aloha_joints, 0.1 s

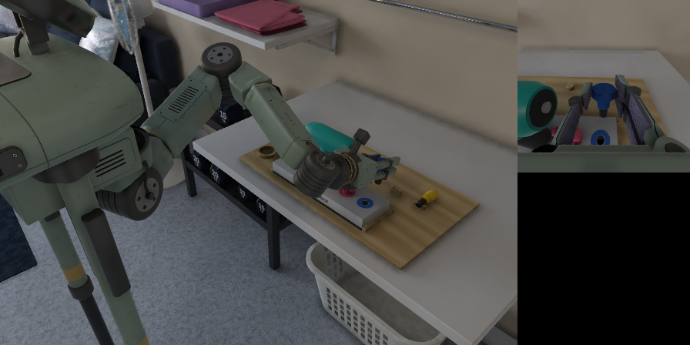R joints -18 110 96 129 144 97 -111, 717 -282 152, 94 -5 -35, -6 -100 -1, 37. Torso joints 618. Base. Camera -52 -693 738, 55 60 -59, 71 -70 -5
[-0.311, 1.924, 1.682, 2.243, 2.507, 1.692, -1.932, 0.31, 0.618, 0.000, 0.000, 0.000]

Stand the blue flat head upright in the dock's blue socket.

[-0.232, 1.931, 1.859, 2.340, 2.699, 1.826, -2.109, 0.23, 0.618, 0.000, 0.000, 0.000]
